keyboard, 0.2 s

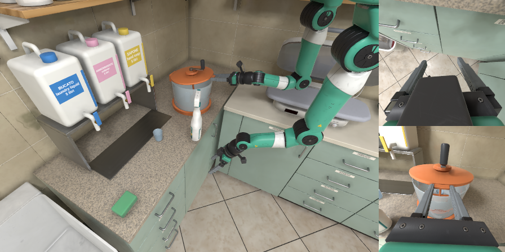R 149 501 966, -86 22 47, 48 0 88, 40. L 124 790 558, -47 88 11, 23 0 97, 80. Base. Camera 1618, 0 68 74, 100 -1 0

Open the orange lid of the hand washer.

R> a11 r42 w6 i1 j1 x5
